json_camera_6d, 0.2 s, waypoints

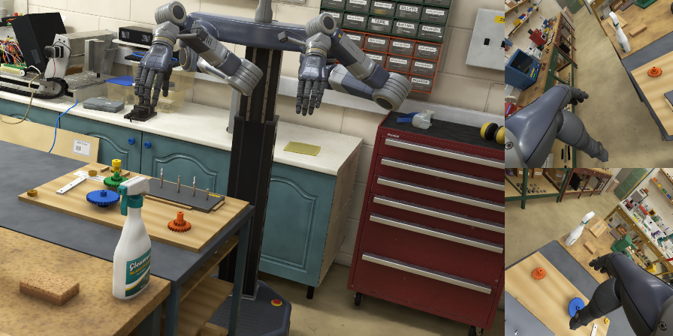R -253 -192 1553, -11 93 34, -16 32 -93, 96, tips 15 -12 123, 21 106 124, 4 106 125, -13 107 122, -28 104 102. L 140 -176 1607, -11 93 34, 16 -32 93, 96, tips 15 12 123, 21 -106 124, 4 -106 125, -13 -107 122, -28 -104 102. Base. Camera 724, 11 -93 -34
{"right": {"position": [-0.253, -0.192, 1.553], "rotation": [0.981, 0.158, -0.110, -0.157, 0.324, -0.933], "gripper": 0.096, "thumb": [0.015, -0.012, 0.123], "index": [0.021, 0.106, 0.124], "middle": [0.004, 0.106, 0.125], "ring": [-0.013, 0.107, 0.122], "little": [-0.028, 0.104, 0.102]}, "left": {"position": [0.140, -0.176, 1.607], "rotation": [-0.981, -0.158, 0.111, 0.158, -0.323, 0.933], "gripper": 0.096, "thumb": [0.015, 0.012, 0.123], "index": [0.021, -0.106, 0.124], "middle": [0.004, -0.106, 0.125], "ring": [-0.013, -0.107, 0.122], "little": [-0.028, -0.104, 0.102]}, "base": [0.000, 0.000, 0.000]}

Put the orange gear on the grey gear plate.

{"right": {"position": [-0.253, -0.193, 1.553], "rotation": [0.981, 0.157, -0.110, -0.157, 0.322, -0.934], "gripper": 0.096, "thumb": [0.015, -0.012, 0.123], "index": [0.021, 0.106, 0.124], "middle": [0.004, 0.103, 0.125], "ring": [-0.013, 0.107, 0.122], "little": [-0.028, 0.104, 0.102]}, "left": {"position": [0.140, -0.177, 1.607], "rotation": [-0.981, -0.157, 0.112, 0.157, -0.322, 0.934], "gripper": 0.096, "thumb": [0.015, 0.012, 0.123], "index": [0.021, -0.106, 0.124], "middle": [0.004, -0.106, 0.125], "ring": [-0.013, -0.107, 0.122], "little": [-0.028, -0.104, 0.102]}, "base": [0.000, 0.000, 0.000]}
